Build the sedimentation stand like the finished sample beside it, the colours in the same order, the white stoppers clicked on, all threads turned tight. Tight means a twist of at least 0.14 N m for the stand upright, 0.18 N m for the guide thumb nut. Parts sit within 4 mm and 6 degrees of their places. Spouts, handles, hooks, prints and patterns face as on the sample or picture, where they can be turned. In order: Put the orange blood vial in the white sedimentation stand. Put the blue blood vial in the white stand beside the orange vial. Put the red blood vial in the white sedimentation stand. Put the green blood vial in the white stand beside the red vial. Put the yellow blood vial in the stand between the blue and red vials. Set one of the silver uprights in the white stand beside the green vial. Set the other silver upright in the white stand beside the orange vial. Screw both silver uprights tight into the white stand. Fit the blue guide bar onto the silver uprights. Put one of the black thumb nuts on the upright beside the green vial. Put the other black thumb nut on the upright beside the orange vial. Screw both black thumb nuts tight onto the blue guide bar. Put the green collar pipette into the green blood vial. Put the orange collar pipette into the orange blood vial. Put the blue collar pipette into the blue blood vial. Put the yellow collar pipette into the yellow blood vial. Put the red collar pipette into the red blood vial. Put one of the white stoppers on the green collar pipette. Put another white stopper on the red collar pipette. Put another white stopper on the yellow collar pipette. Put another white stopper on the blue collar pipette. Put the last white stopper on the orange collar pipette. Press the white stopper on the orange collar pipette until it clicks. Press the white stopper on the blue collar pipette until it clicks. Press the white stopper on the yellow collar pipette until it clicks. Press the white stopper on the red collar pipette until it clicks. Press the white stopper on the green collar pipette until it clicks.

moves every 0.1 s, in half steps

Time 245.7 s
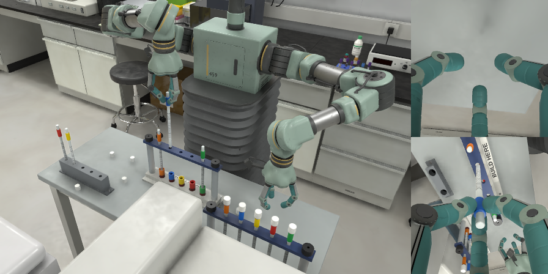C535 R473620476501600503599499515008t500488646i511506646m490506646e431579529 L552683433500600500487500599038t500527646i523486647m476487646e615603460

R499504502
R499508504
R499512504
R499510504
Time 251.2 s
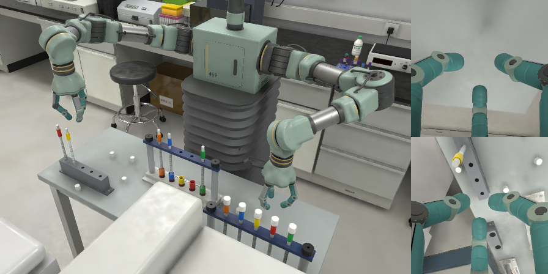C535 R395644487501600500599499515024t500480646i517510646m483510646e400595557 L552683433500600500487500599038t500527646i523486647m476487646e615604460

R430550516
R462530511
R483514505
R497504503
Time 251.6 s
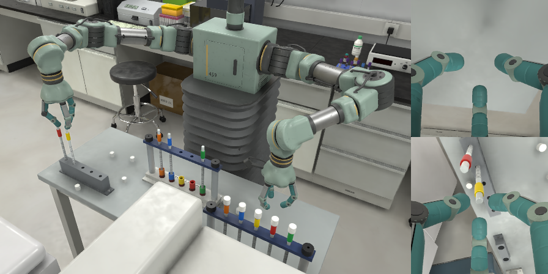C535 R386650489500600500599500515024t500480646i517510646m483510646e399599558 L552683433500600500487500599038t500527646i523486647m476487646e615604460

R501500502
hold
hold
R502526501
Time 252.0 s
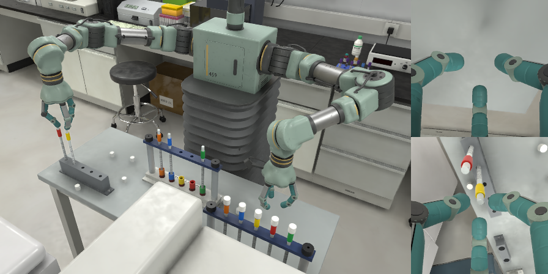C535 R386651489500600500599500515024t500480646i517510646m483510646e399599558 L552683433500600500487500599038t500527646i523486647m476487646e615604460

R503552503
R503562503
R501552504
R501530504
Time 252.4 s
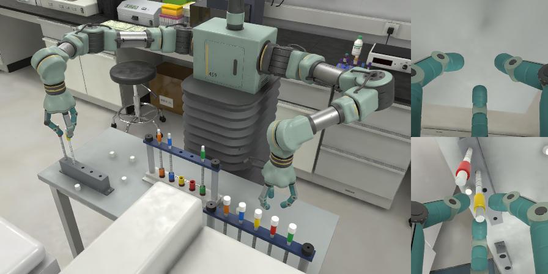C535 R386659489500600500599500515024t500480646i517510646m483510646e398604559 L552683433500600500487500599038t500527646i523486647m476487646e615604460

hold
hold
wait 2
R501498502
Rt500504500i497498500m504498500
